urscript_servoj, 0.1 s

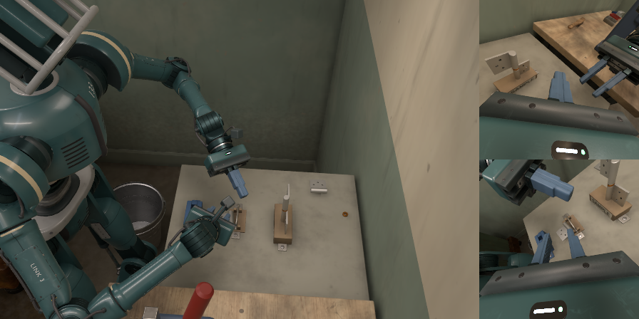R joints 41 28 -49 101 -94 65 -29, 436 23 137, -2 81 -58, 97 -13 -22, 32. L joints 27 51 -46 122 -138 34 20, 478 95 156, 63 -65 -42, -68 -73 10, 0. Torso joints 464. Base. Camera 684 -744 1170, -17 67 -72, 96 27 2
servoj([0.7161, 0.4902, -0.8547, 1.7546, -1.6461, 1.1319, -0.5033]) # right
rq_move(182) # right
servoj([0.4724, 0.8895, -0.8002, 2.1320, -2.4059, 0.5982, 0.3499]) # left
rq_move(255) # left
set_torso([0.464])
set_base([0.000, 0.000, 0.0000])

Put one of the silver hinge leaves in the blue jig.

servoj([0.7704, 0.4015, -0.9210, 1.5980, -1.6321, 1.1814, -0.8414]) # right
servoj([0.4724, 0.8902, -0.8005, 2.1317, -2.4044, 0.5966, 0.3488]) # left
set_base([0.000, 0.000, -0.0001])
